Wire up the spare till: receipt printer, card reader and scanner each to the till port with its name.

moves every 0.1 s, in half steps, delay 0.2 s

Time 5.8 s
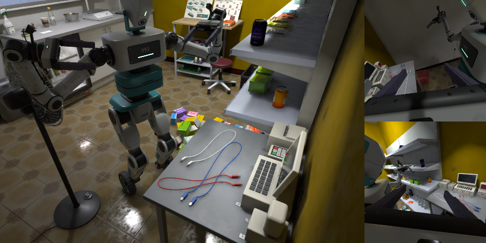C534 R411573476594517530524531408128e342629487 L513586558445541427422505562128e547627637

hold
R500504500 L500504500
R500516500e500516500 L500518500e500516500
R500534500e500534500 L500534500e500534500
R500546500e501546501 L500546500e500546500
R500552500e504552502 L500552500e496552501
R500548500e501546501 L500548500e499546501
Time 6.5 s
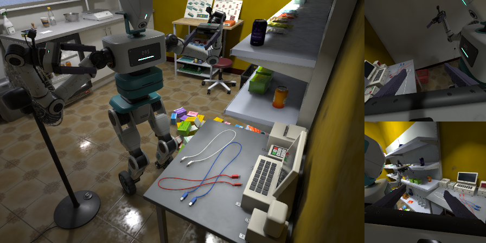C534 R411578476594517530524531408128e342633487 L513591558445541427422505562128e547631638

R500544500e500544500 L500544500e500544500
R500544500e500542500 L500542500e500542500
R500540500e500540500 L500542500e500540500
R500536500e499536499 L500538500e501536499
R500528500e494528497 L500528500e506528497
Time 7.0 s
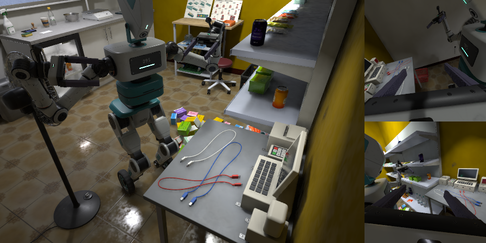C534 R411591476594517530524531408128e343646488 L513604558445540427422505562128e546644638

R500514500 L500512500e506514497
L500502500
hold
hold
hold
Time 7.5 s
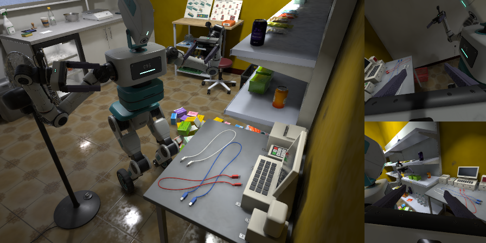C534 R411595476594517530524531408128e342652487 L513609558445541427422505562128e547650637

R524510513496496504460 L509514495504494504460
R550518527493492507460 L517528489508486512460
R574526537487488510460 L526542484511478517460
R587532545484486512460 L530548480514474517500
R591534549484484512460 L532552481515474519460
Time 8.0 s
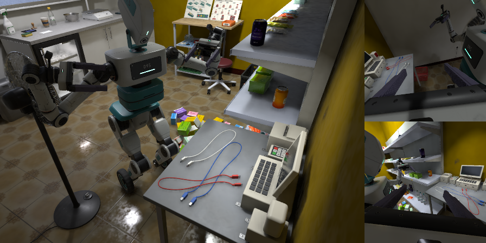C534 R418598480592522533526529408113e342651487 L515613557448540425417498556128e546652639

R592534548484484512460 L532550484515474519460
R591534546484486512460e512454475 L530550485517472517460
R591534546484486512461e538464464 L529548487517472515468
R592534545486486511500e570480455 L527548491518472513500
R594532546486486511500 L527546494518472513500
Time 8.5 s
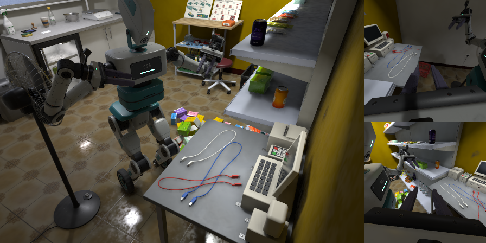C534 R443608493582539542537519409048e343642482 L524626552461544419408477532029e540659646

R594532546484486512500 L526542498520472512500
R592534545484488512500 L524540502521472510500
R592540539484492512500 L521538505521470510500
R594544535484496515500 L520536506521470508500
R594548526484502518500 L520534506521472508500
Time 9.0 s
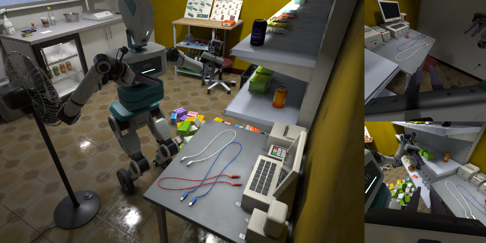C534 R468617505570555545547511413030e368637470 L531638551477555420407463502027e537659652

R593554519485508519500 L521534508521472505500
R592560512485516519500 L522532506521470505500
R592562507485520522500 L521528505521470505500e515458510
R590562502485522522500 L521528505521470502500
R590564502485522522500 L524528505520470501500
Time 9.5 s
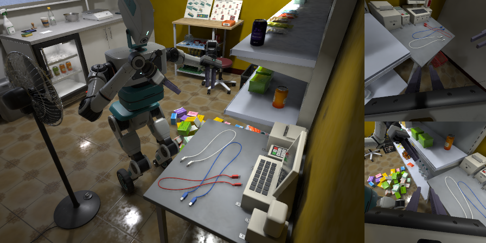C534 R493632512561572533541507409030e395631468 L536647553494569428414460468027e539651658

R588564502485524522500 L522526506520472501500
R589564504484524521500 L522524506520472501500
R589564504484522521500 L524524505520470501500
R586564504485522522500 L524522505520470501500
R585566502487522521500 L520520503518474499500
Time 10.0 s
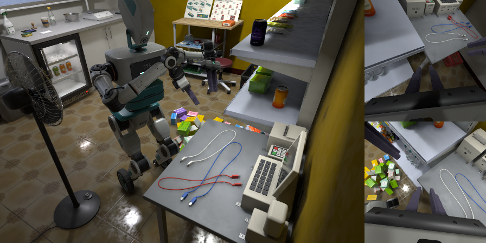C534 R517650513547587511522501402030e421624476 L542655554512582444428469439027e544638657

R579566502487520518500 L515516505516478499500
R561562500490516512500 L511512503511484497500
R541554500493510507500 L508508503507490499500e506494483
R521536499 Le503492494
R507516499
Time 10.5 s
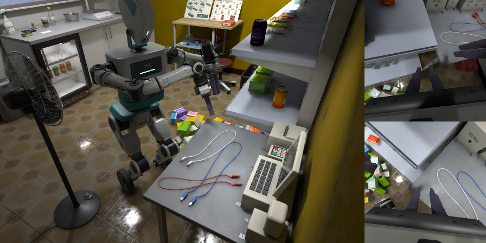C534 R536667514531595495506493400030e444620495 L547659555522589460442479421027e549641643

L499500499500500500500
hold
R501500501
hold
hold
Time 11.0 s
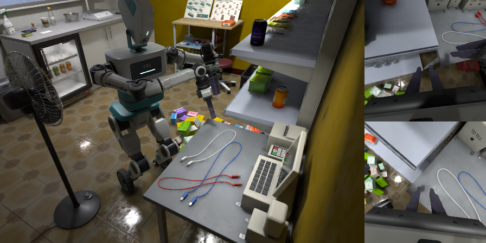C534 R538670514531595494505492400030e446622498 L547659555523589461443480420027e549640643

hold
B501500498
B503500490
B507500480
B512500469
R499502496 L500500497 B515499459
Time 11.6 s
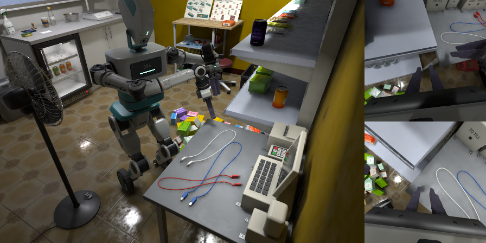C534 R537670511531595493503492400030e445622497 L547659552522589460441479422027e550640641

R499502496500502500500 B518499450
B521499442
B524499436
B526498430
R499500499 L499500499 B527498425
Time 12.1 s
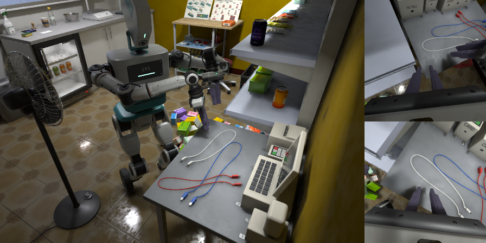C534 R525670483529595487484491402030e434622487 L543659523514589457428479433027e561640612

B528498422
B528498421
B528498422
B528498423
B527498426
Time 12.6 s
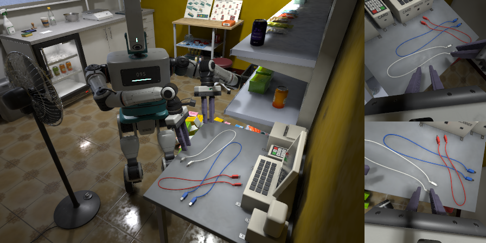C534 R498670445525595479457492410030e412622476 L526660478502589455412480457027e569640559

B525498430
B523499436
B521499443
B518499451
B514499461
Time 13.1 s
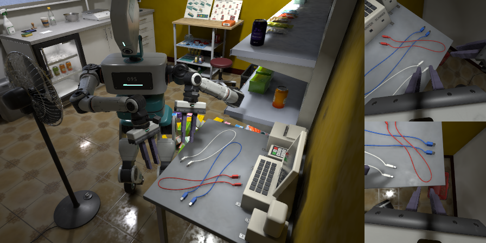C534 R463670419518595474435492425030e388622471 L499659443490589456404480481027e561640509

R501498501 L501498501 B510500470
B507500481
B503500491
R503500500 L501500501 B503500503
B505500514
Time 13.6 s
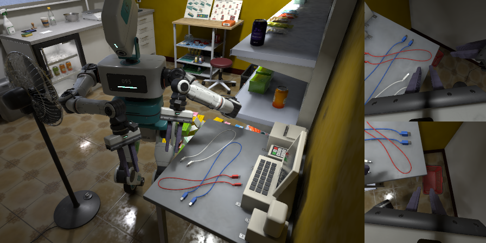C534 R446670411515595472426492433030e376622471 L484659430485589457402480493027e553640485

B510500526
R501502499500498500500 L501502499 B515501537
B520501547
R503500500 L503502500 B523501556
R501500501 B526501563
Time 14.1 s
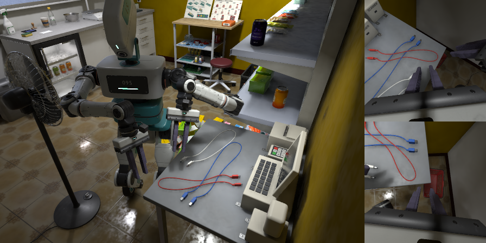C534 R459670407518595473433492426030e381622463 L495659430488589456403480484027e557640489

L501500501 B528502569
B529502574
B530502577
B531502578
B531502577
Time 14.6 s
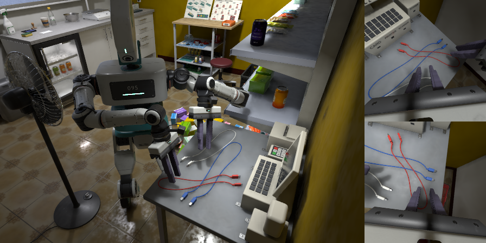C534 R494670404524595479454492411030e403622439 L523659435500589455411479460027e567640508

B530502575
B528502570
B526502564
B523502557
B519501548
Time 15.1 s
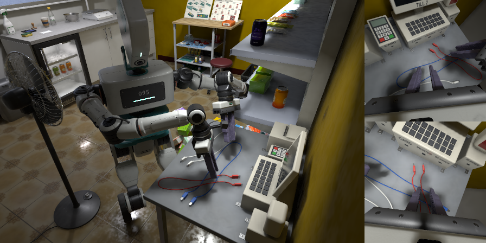C534 R531670410529595486481492402030e435622418 L551659448512589456425479437027e573640531

B515500537
L499498499 B510500527
R499500499 B506500516
R497500497 L499500499
hold
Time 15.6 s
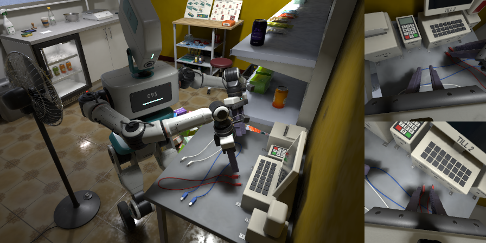C534 R550670418531595491496492400030e457622411 L564659458519589459435479426027e574640545

hold
hold
R501500501
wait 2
R507514502500498500490
R514530500500496500500
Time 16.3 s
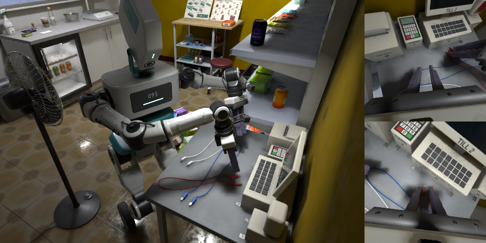C534 R550670418531595491496492400030e457622410 L564659458519589459436480426027e574640545

R517540500500496500500
R518540499500496500500
R516538499
R513532499499498499500
R509522497
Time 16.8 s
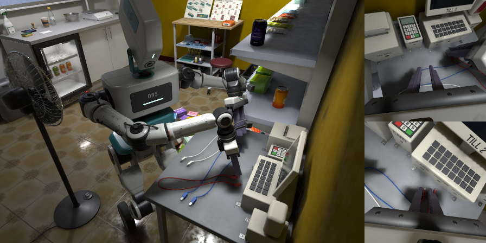C534 R554678418531595492499492400020e460625413 L564659458519589459436480426027e574640545

R504512499
hold
hold
R501500501500500500480
hold
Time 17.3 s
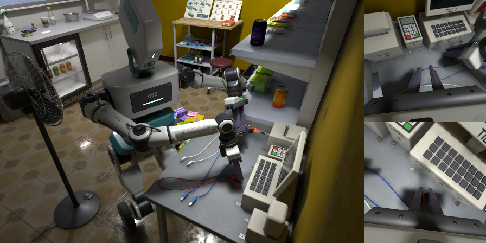C534 R556683418531595492500491400020e461628414 L564659458519589459436480426027e574640545

hold
hold
hold
hold
hold
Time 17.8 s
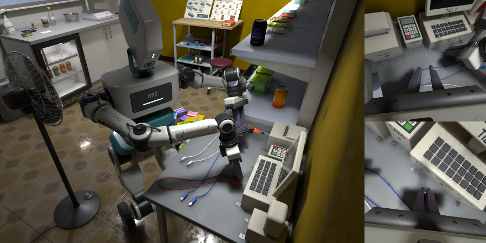C534 R556683418531595492500491400008e461628415 L564659458519589459436480426027e574640545

hold
R493474498503502500500 L484506480500500503500e505496482
R485450495507504499500 L464512457500502508500e507498458
R465450489518508496500 L448514436500502514500e506500434
R445466483528512492500 L438518426500500514500e501508414
R434482480533514491500 L430516423498500513500e498506414
R433492481536516491500 L425512427497500514500e494500421
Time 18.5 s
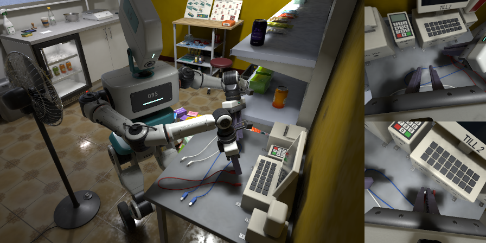C534 R552675417533594497496498400008e457625410 L557662450513590459436476427027e575640536

R435498484537516492500 L421508434495498513500e486502419
R435500481534514492500 L417504438494496508500
R437498477534514492500 L414500441490492507500
R438496476536516491500 L412496445487490504500
R440494472536516491500 L411494450484488501500e472488424
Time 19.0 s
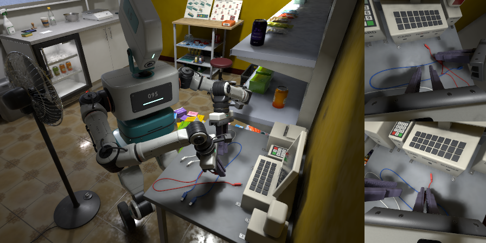C534 R535672411542588520483530406008e435636395 L537665431504590457441467426027e572641513

R440492469534514492500 L409492451482486501500e468480426
R440492469534514492500 L411490452477484499500e455488421
R441492467533514491500 L412490454476482498500e455470421
R441490465533514491500 L415490454473480495500e452446421
R444490465534514492500 L423492454473480495500e444438424
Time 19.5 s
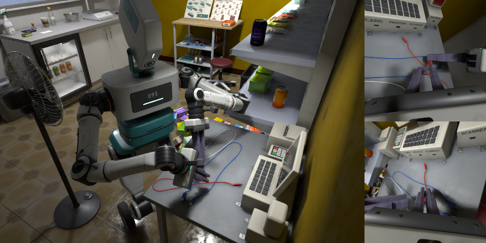C534 R518671404553574540474560424008e413646390 L512663417510582444451455425027e563640491

R453492471530512494500 L445504456477484497500e452464444
R464494476521508493500 L467514460484490498500
R479496487511506497500 L485512476
R492498494506502500500 L496508490497498500500
hold
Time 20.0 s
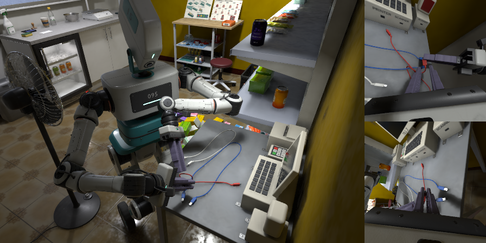C534 R505668395564557551472580446008e397652391 L495663404523568431460442429027e550630473

R501500501
L500500500
hold
hold
hold
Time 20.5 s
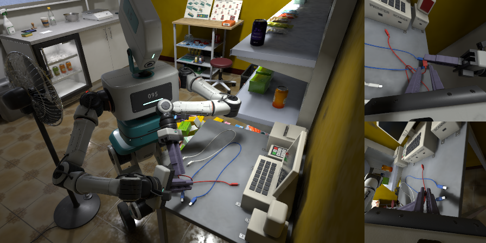C534 R504668394564556552471581449008e396652392 L495664403524568430461441430027e549630472

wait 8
L505510487
L508518476500502500500
L508522473
L508520476
L506516483
L504510490
